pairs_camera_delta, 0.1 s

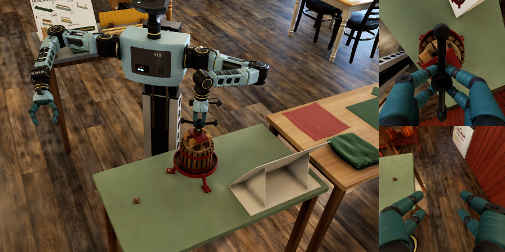R -634 -22 1588, 15 97 -17, -97 11 -23, 61, tips 19 -39 131, 19 39 131, -19 38 131, -19 -39 131. L 43 -14 1599, -6 78 62, -5 62 -79, 8, tips 19 12 131, 19 -12 130, -19 -11 131, -19 12 130. Base. Camera 2046, 5 -78 -62

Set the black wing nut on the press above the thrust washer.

R: position x=+0 y=+0 z=+0 grip=+1 thumb thumb_x=+0 thumb_y=+1 thumb_z=+0 middle middle_x=+0 middle_y=+0 middle_z=+0 | L: position x=+0 y=+5 z=+4 rotation rx=+0.0 ry=-0.2 rz=-0.1 grip=-8 thumb thumb_x=-1 thumb_y=-13 thumb_z=-6 index index_x=+2 index_y=+21 index_z=-11 middle middle_x=+2 middle_y=+22 middle_z=-11 ring ring_x=+2 ring_y=-21 ring_z=-11 | base forward=+0 left=+0 turn_left=+0.0
